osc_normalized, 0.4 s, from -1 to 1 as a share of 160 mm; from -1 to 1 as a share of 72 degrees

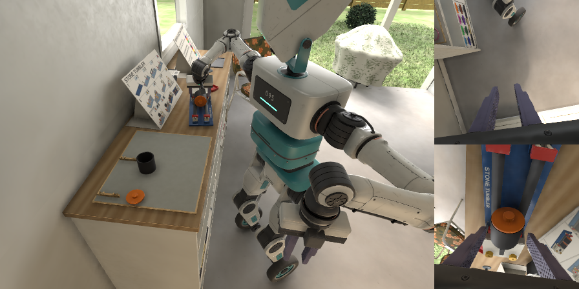R 197 -521 109, -21 -54 -82, 93 -37 0, 83. L 340 430 178, 0 0 -100, -82 58 0, 32. Base. Camera 640 590 750, -34 -69 -64, -90 43 2

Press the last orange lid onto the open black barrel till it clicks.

[0.088, 0.110, 0.118, 0.000, 0.000, 0.000, -0.29, 0.000, 0.000, 0.000, 0.000, 0.000, 0.000, 0.50, 0.000, 0.000, 0.000]
